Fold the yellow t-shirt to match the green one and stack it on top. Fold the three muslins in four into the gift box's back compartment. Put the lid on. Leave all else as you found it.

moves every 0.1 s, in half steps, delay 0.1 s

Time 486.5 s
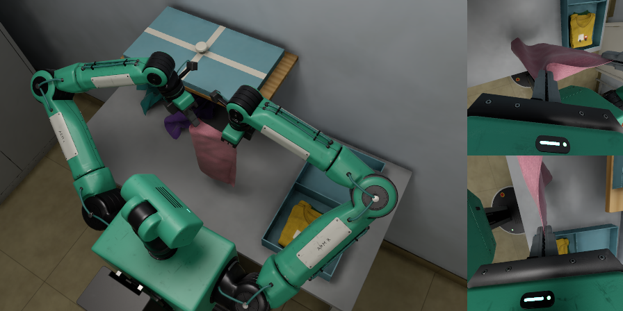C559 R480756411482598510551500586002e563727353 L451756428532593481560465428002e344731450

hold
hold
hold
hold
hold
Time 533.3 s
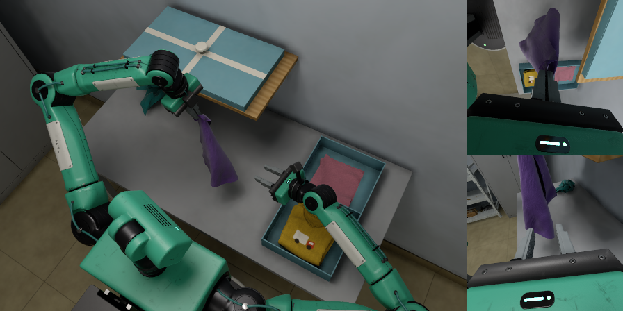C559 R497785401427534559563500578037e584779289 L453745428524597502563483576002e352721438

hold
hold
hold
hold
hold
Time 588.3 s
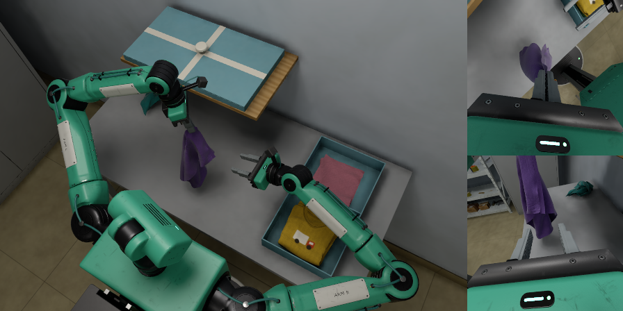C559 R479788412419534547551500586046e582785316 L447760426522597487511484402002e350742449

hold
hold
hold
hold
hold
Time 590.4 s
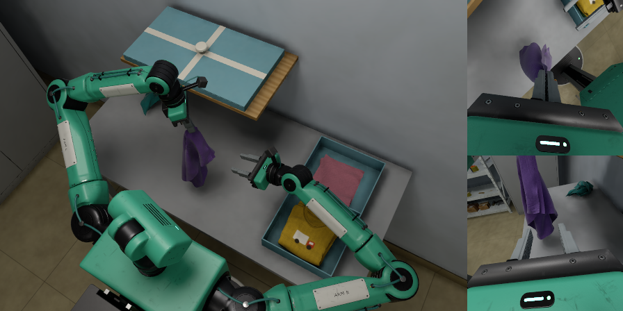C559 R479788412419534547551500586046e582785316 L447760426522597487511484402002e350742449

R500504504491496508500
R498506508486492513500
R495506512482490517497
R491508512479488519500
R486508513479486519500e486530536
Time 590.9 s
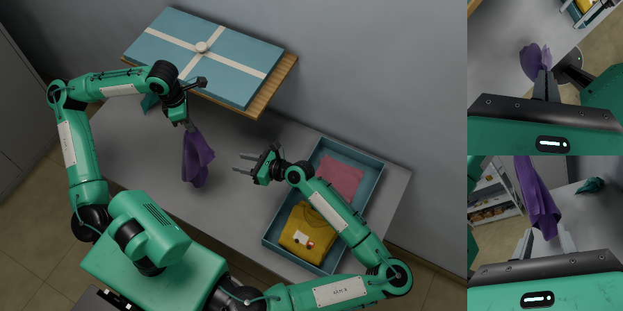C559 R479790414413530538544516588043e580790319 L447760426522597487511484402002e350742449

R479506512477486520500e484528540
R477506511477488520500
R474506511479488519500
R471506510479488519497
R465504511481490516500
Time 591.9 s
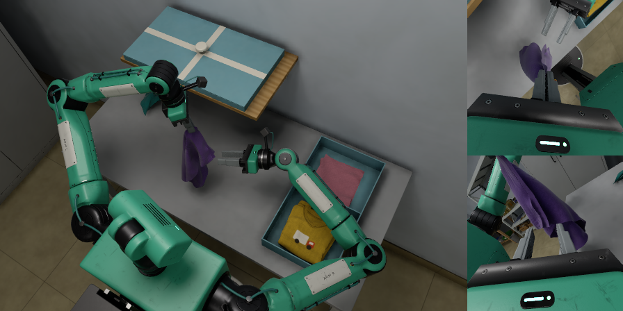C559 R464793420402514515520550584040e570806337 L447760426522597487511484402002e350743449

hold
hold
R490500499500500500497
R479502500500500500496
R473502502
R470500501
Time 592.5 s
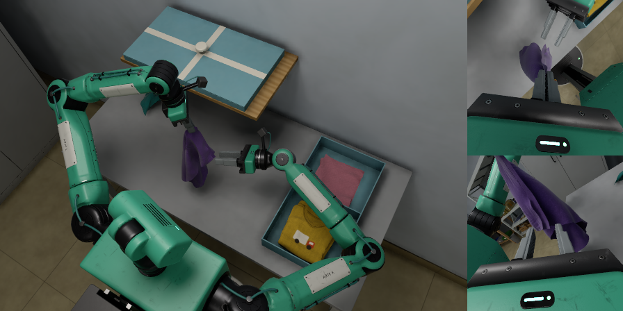C559 R462794421402514516520550584036e569806339 L447760426522597487511484402002e350743449

R469500499
R473500497
R485500497
R495498499502500499497
hold
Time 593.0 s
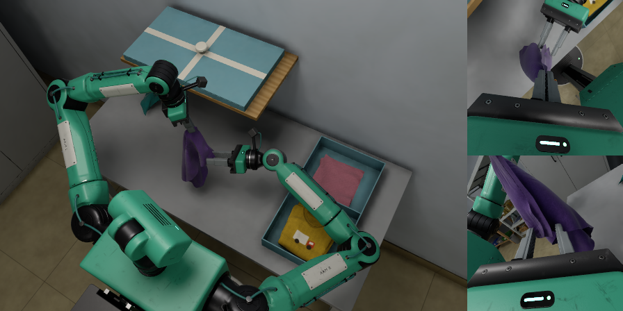C559 R455794421402514516520550584036e567807343 L447760426522597487511484402002e350743449

R501498497500500500493
hold
hold
hold
R498498497500500500490
hold
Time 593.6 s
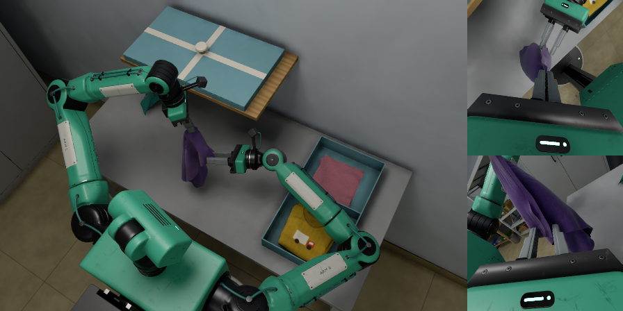C559 R455794421402514516521549584026e567807343 L447760426522597487511484402002e350743449

hold
R501500497
R501500497500500500492
R501498497500500500492
R499498498500500500495
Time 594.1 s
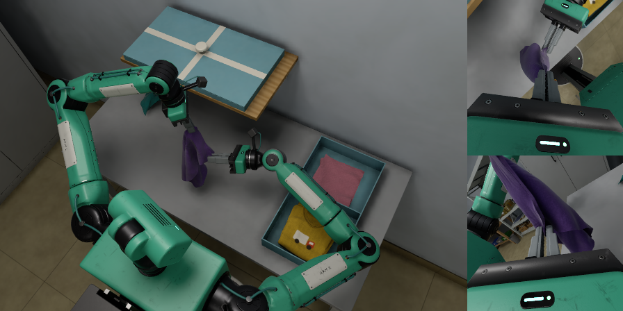C559 R455795421402514516521550584006e567807343 L447760426522597487511484402002e350743449

R499498498
hold
hold
hold
hold
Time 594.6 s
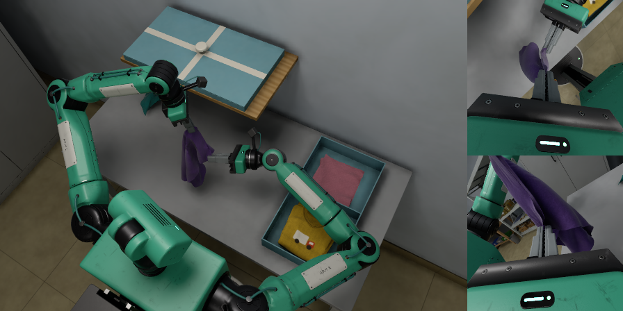C559 R455794421402514516521550584002e567807343 L447760426522597487511484402002e350743449

hold
hold
hold
hold
hold
hold
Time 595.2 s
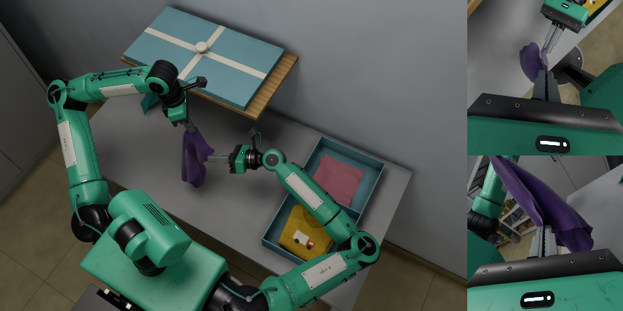C559 R455794421402514516521550584002e567807343 L447760426522597487511484402002e350743449

hold
hold
R506496494501502495500 L501498497500498500500
R511494491505502488500 L501498497500496500500
R517488485508504482500 L500496496497494499500
R522486482507506477500e524438486 L501494497497492499500
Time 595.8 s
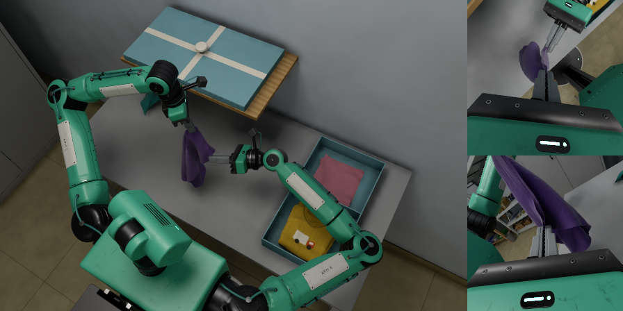C559 R456794420403519517524547585002e568804342 L447760426522597487513484402002e350743449

R525484483508506474500e527428482 L501494497497490499500
R526480485509506472500 L502496496496490498500
R526480485509506472500 L502496499496490498500
R524478486509506472500 L502494499495490499500
R524478486509506472500 L502494499496490500500
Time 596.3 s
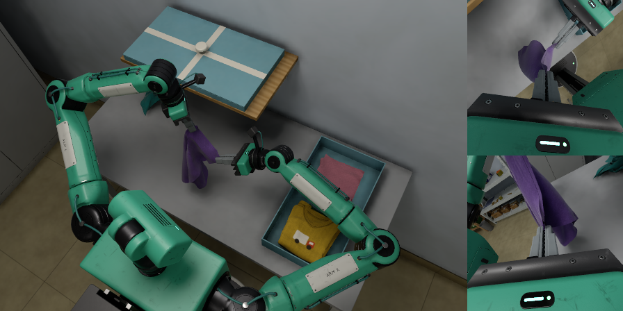C559 R463789417412540525539532586002e575785337 L448759426525596485521480404002e349743449

R522476487507504473500 L502496499497490499500
R521476488504502472500 L502496499497490499500
R521474488502500471500 L502496499496488500500
R522472487501498469500 L502494499496488500500
R522470487499496470500e490440503 L503494501496488500500
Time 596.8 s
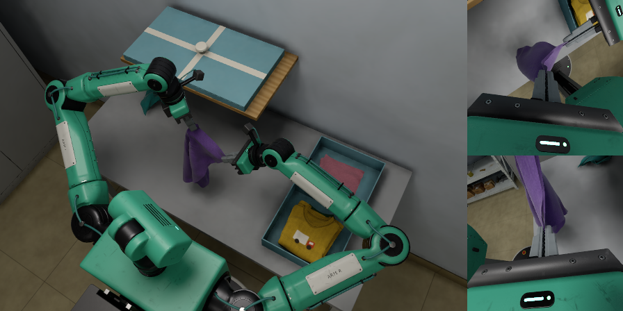C559 R470783414426561529548516586002e576768334 L448758426527595484531476408002e349743449

R522470490499496470500e487438505 L503496501496488500500
R520468491499496470500 L502496499496488500500
R518466492499496470500 L502494499496488500500
R514464492499496470500 L503494501496486500500
R513462495495498471500 L504496500495486499500e498494497
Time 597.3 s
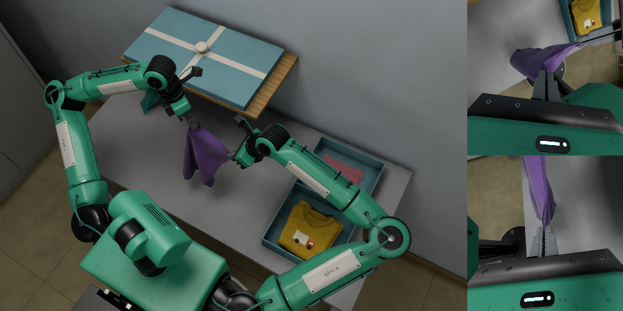C559 R475774412445579526547504588002e573752335 L449757427528594483541472413002e349742449

R511460496491502473500 L503496501493486500500
R510458497489504474500 L503494501494484501500
R510454497487504473500 L503494501494482501500
R507454496488504475500e458440520 L502494499494484501500
R507456496489504477500e461446516 L502494499493484500500
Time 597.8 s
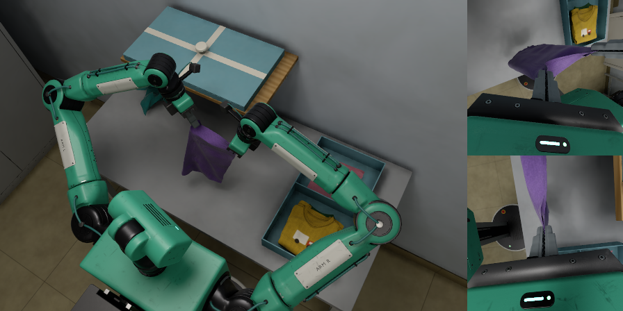C559 R479763411467593518549500587002e564736340 L450757428530593482554467422002e348741448

R505462497492502482500e467460515 L502494499496488500500
R505472497493502488500e475472512 L502496499497492499500
R503486498496502493500
L501500497500498500500
hold
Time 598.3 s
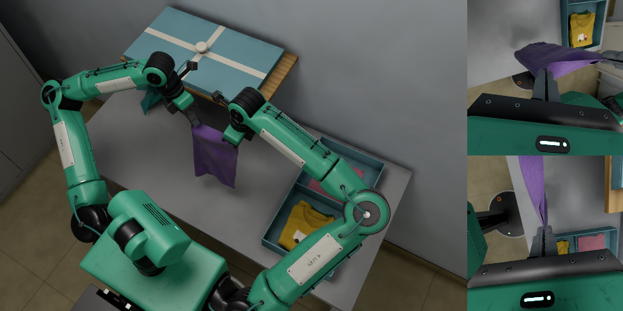C559 R480756411479597513551500586002e557726343 L451756428532593481559464428002e347741448

hold
R500498496
hold
hold
hold
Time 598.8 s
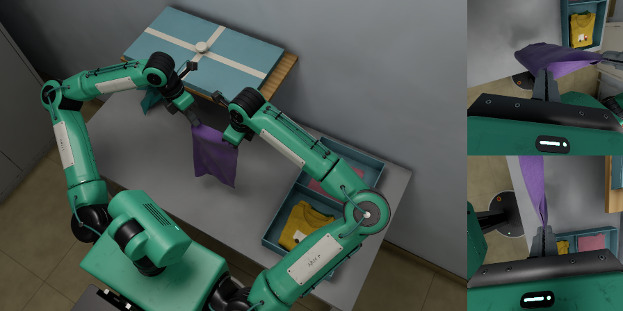C559 R480756411479597513551500586002e557726343 L451756428532593481560465428002e347741448

B500499500
B500494501
B499485504
B498475507
B497465509
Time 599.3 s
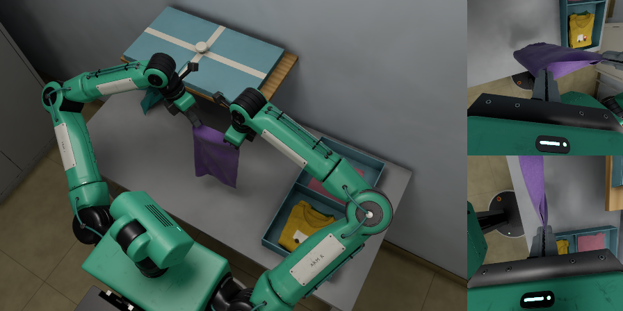C559 R482756410479597512551500586002e559726342 L452756427533593481560464429002e349741446

L507496492 B496456511
B496448513
B496443515
B495438516
B495435517
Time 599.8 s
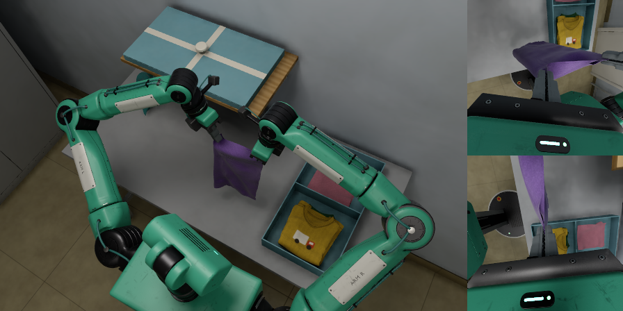C559 R500756396478597511546500589002e578726333 L470756412533593483564465431002e364740428

B495432517
B495432517
B495433517
B496436517
B496441515
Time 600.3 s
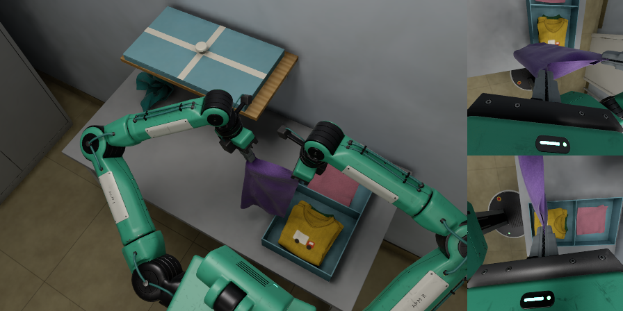C559 R525756381478597510541500591002e607726323 L494756395534593485568465436002e387740404

B496447513
B496454512
B497462510
B498470508
B499480505
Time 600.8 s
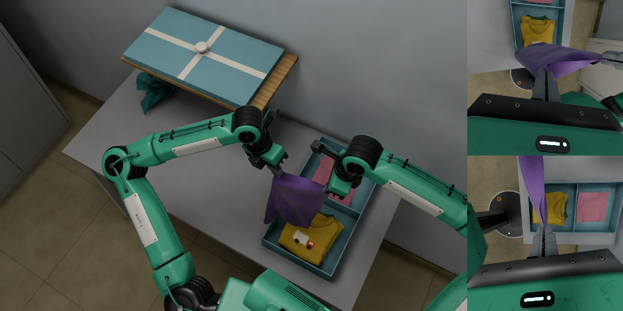C559 R543756371477597509536500593002e628726317 L512756383535593487571465439002e405741387

B499490502
hold
hold
hold
hold
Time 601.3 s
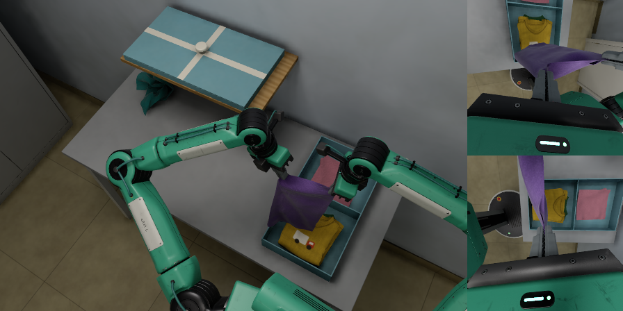C559 R545756370477597509536500593002e633726316 L513756382535593487571465439002e409741383

hold
hold
hold
R506498506502502499500 L507498508502500499500
R515498514502504496500 L518498519503500498500
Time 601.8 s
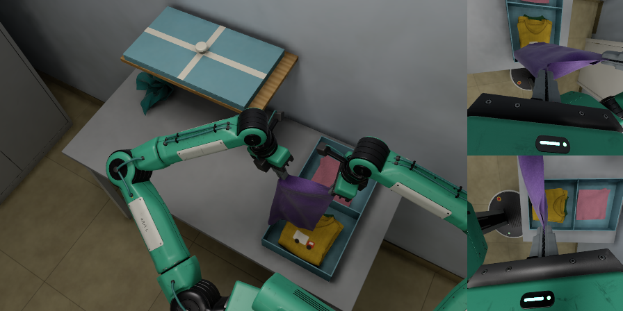C559 R545756370477597509536500593002e633726316 L514756382535593487571465439002e409741383

R527500526502506496500 L532500535506500499500
R534500534504508495500 L540500544508502498500
R539500540506510494500 L543500549508502498500e539494515
R540498541506510494500 L544500551508502498500e540492514
R539498542505510493500 L545498553510500497500e544496516
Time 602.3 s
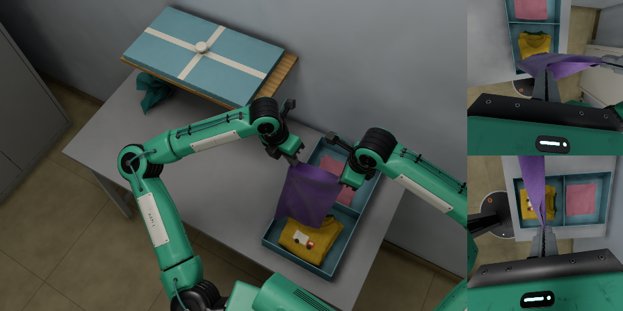C559 R553756379482597514542495590002e633727316 L523756394536593491570467436002e416740387

R540498544505510493500 L545500553510500497500e544500516
R541498546506510494500 L544502555510502497500e546500515
R542498547506508494500 L544502555510502497500e546502515
R542498547508508493500 L545500553510500497500e547498512
R540500548508508493500 L545502553510500497500
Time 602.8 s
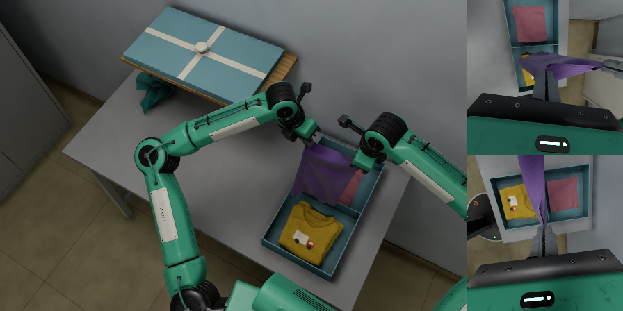C559 R565756392489598519549489586002e633727317 L535757409539592498568470433002e427739390

R540500548506506494500e492502510 L542502552510500497500
R541502550506504494500 L542504552510500497500
R541504550509502495500 L543504554511500496500
R541506550509500495500 L541508555511500496500e546502508
R542508552509500495500 L541510555512500497500
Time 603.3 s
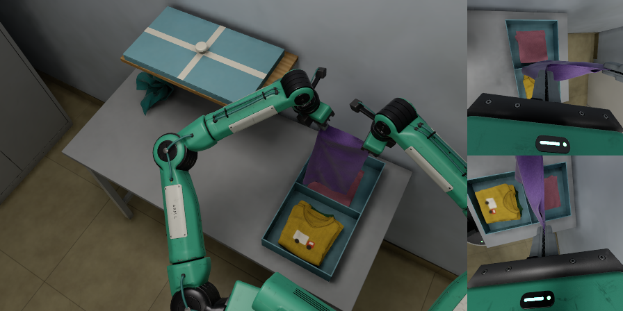C559 R576757406495597525552481583002e631728319 L547759424542591506567474430002e439740393

R541510555509500495500 L543508554511500496500
R541512555509502495500e490512518 L543510554511500496500
R544512555509502495500e488512519 L540512553511500496500
R541510555509500495500e487516521 L537514552511500496500
R538512549507500496500e486518524 L535512549511500496500
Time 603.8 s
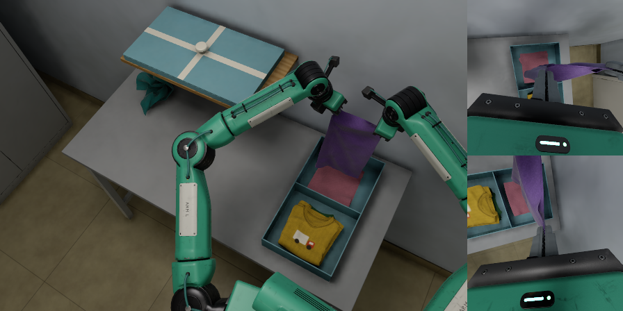C559 R588760422499595532551473582002e629732324 L559762440545588514565479428002e452742395

R530510540505502497500e486514520 L529510538510500497500
R521506527506502499500 L519506524506500499500
R509500511503500498500 L509502511
R501498502
hold
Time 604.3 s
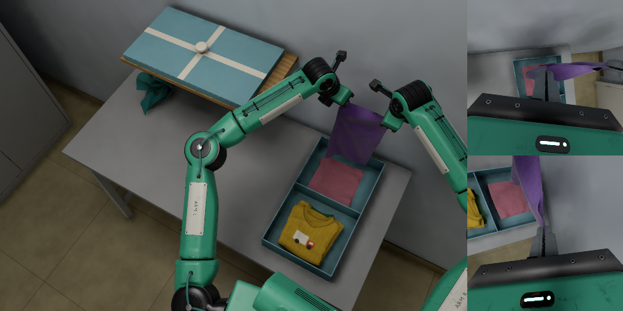C559 R594763430501594535551469580002e627734327 L565765448546587519565482426002e459743395

hold
hold
hold
hold
hold
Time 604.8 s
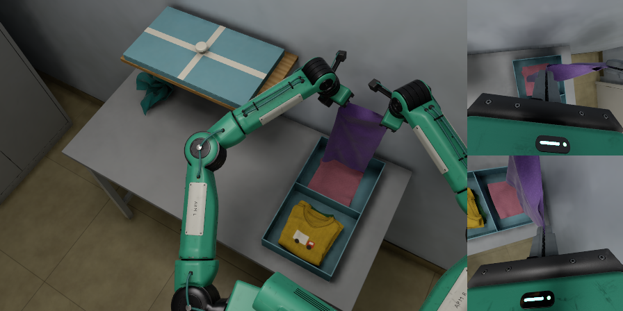C559 R594763431501594535551469580002e627734327 L565765448546587519565482426002e460744395

hold
hold
hold
hold
hold
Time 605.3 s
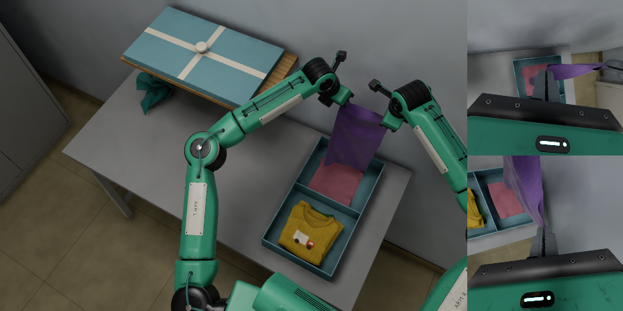C559 R594763430501594535551469580002e627734327 L565765448546587519565482426002e460744395

hold
hold
hold
hold
hold
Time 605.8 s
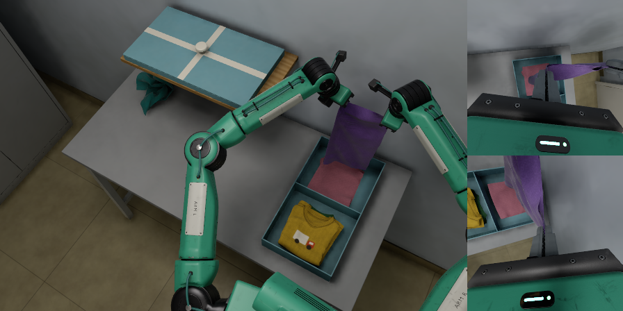C559 R594763430501594535551469580002e627734327 L565765448546587519565482426002e460744395

hold
hold
hold
hold
hold
R501502502 L501502506
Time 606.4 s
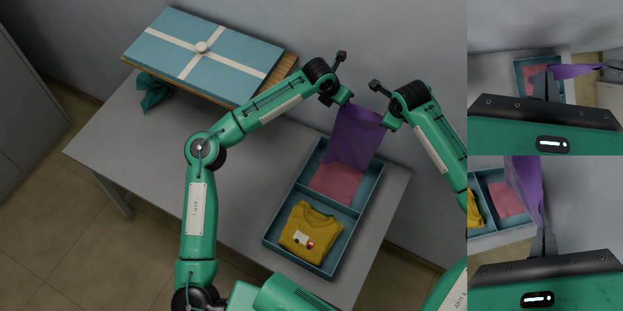C559 R594763430501594535551469580002e627734327 L565765448546587519565482426002e460744395

R502506511 L506506518503498501500
R503516517 L511516526504498502500
R505522520 L513522530505498504500
R506528518 L511528531505498504500
R504530514 L510532524506498503500
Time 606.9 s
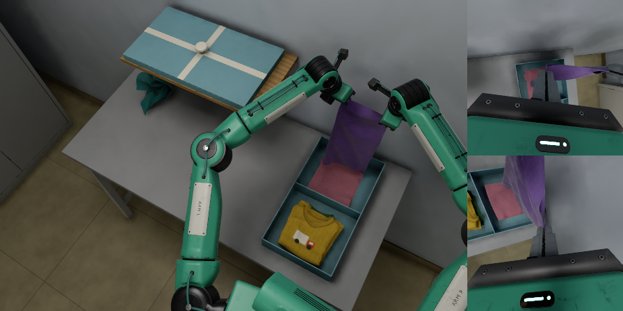C559 R594766434501594535551469580002e625737330 L567768453544587521566484427002e464745395

R503538510 L507538517e517516502
R504542507 L507542512504500500500
R503544501e507522505 L503544505502500499500
R498546497501500502500e510520501 L498546497
R494544490 L491544489498500501500
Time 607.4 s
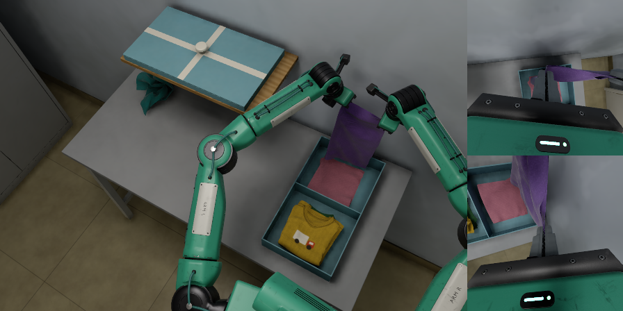C559 R596777437501594535551469580002e626742332 L569779458543587524567487427002e467750396

R490542483 L487542482
R489536477497500502500 L486536476497500502500
R484532472495500503500 L482532469495502503500
R481528467495500503500 L477530465493502504500
R480530465495500503500 L477530460495500503500e475510505
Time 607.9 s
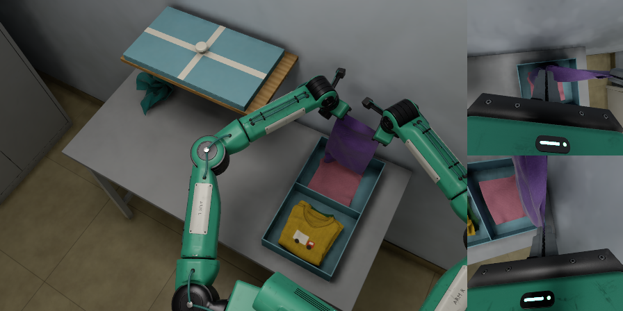C559 R593788433499594534552472581002e631746330 L566790454542588522567486427002e460755398

R480530465495498503500 L478528462495500503500e476506502
R483530466495498503500 L479528464
R484528468495500503500e509508495 L480530465495502503500
R482528469495500503500 L480530465
R481528467495500503500 L479530464498500504500
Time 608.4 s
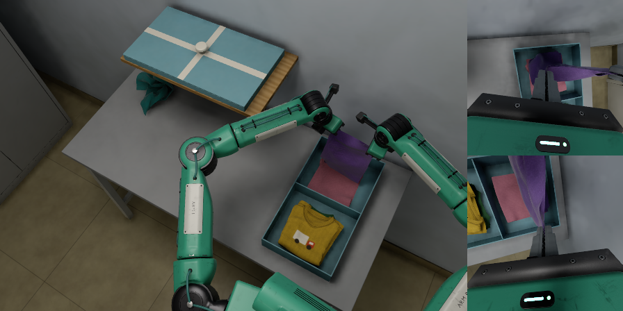C559 R588797425497596529552477582002e635749327 L561799444540590517566485427002e452757399

R481530467495500503500 L478530466498500504500
R482530469495500503500 L480530465495500503500
R482530469495498503500 L480530465495500503500
R482530469495498503500 L481532467495502503500
R482530469 L481532467495502503500e484512500
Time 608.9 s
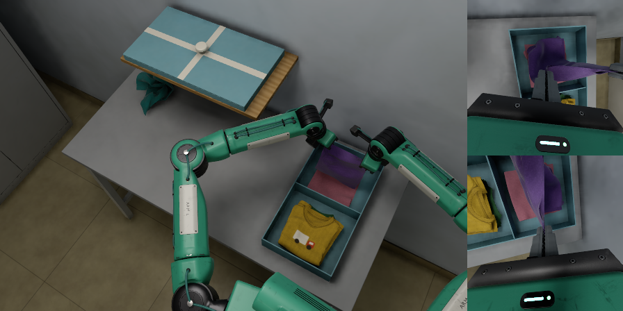C559 R583806417494597525552482583002e638752325 L555807435538591514567484427002e445760399

R483532471495500503500 L481532467495500503500e486506499
R482532469495500503500e503510501 L480530465495500503500
R484532468495500503500 L481532467493502504500
R482532469495500503500 L481534467493502504500
R486534471495500503500 L482534469496500505500
